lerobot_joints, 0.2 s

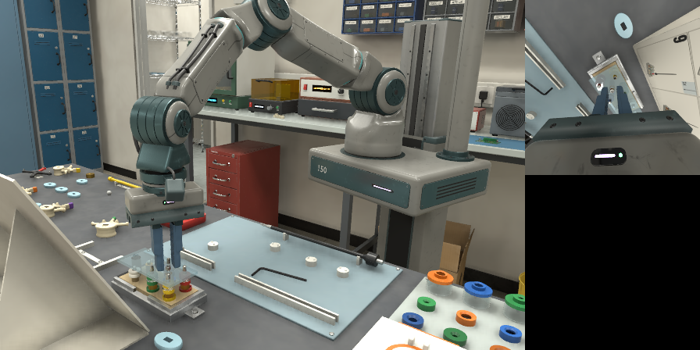R joints 5 62 32 70 -34 57 -51, 688 134 69, 0 0 -100, 99 -13 0, 15. Torso joints 544. Camera 922 724 385, -56 -79 -27, -82 57 2
{"j1.pos": 4.7, "j2.pos": 62.4, "j3.pos": 31.8, "j4.pos": 69.6, "j5.pos": -33.9, "j6.pos": 57.0, "j7.pos": -50.9, "grip.pos": 14, "t1.pos": 543.9}

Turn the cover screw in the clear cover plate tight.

{"j1.pos": 7.2, "j2.pos": 63.9, "j3.pos": 36.8, "j4.pos": 69.8, "j5.pos": -39.3, "j6.pos": 58.4, "j7.pos": -74.2, "grip.pos": 14, "t1.pos": 543.9}
